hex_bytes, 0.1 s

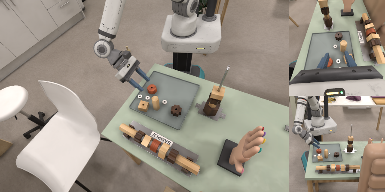R -78 531 435, 62 71 -34, -47 0 -88, 51. Camera 656, -12 82 57, 99 14 0

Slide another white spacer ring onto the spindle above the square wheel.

71481683D7F87F58068A7
